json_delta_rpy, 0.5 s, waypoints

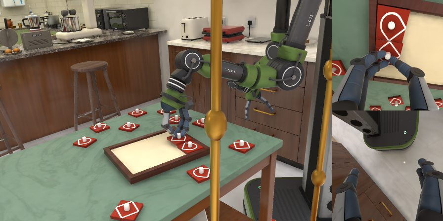R 128 -356 611, -29 33 -90, 96 9 -28, 126, tips 0 -75 146, 12 74 147, -12 74 147. L 549 389 860, -4 -2 -100, 78 62 -4, 2, tips 0 11 146, 12 -12 147, -12 -5 145. Base. Camera 480 1286 1293, 10 -93 -36, -99 -8 -7

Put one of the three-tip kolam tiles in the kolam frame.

{"right": {"position": {"x": -0.2, "y": -0.1, "z": 0.0}}, "left": {"position": {"x": -3.1, "y": -0.4, "z": -7.8}, "grip": 0.00, "thumb": {"thumb_x": 0.0, "thumb_y": -4.7, "thumb_z": -2.1}, "index": {"index_x": 0.0, "index_y": 7.0, "index_z": -2.4}, "middle": {"middle_x": 0.0, "middle_y": -0.1, "middle_z": 0.0}}}
